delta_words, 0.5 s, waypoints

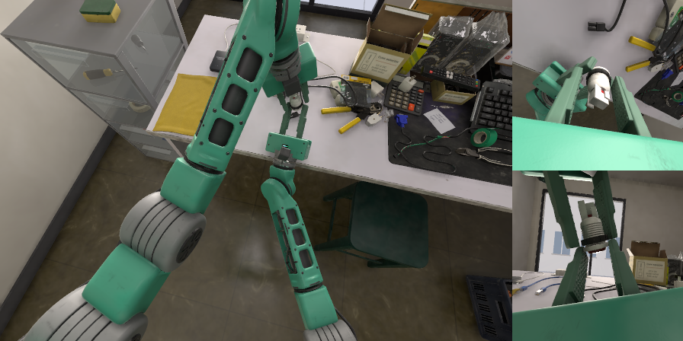R 109 426 354, 19 -58 79, 86 -29 -42, 31. L 101 418 346, 34 94 7, 92 -34 20, 43. Base. Camera 548, 0 93 36, 100 0 0

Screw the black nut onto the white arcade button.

R right 0 tipaway 0 close 31 L up 1 tipnear 22 ccw 62 tipright 4 B500500500
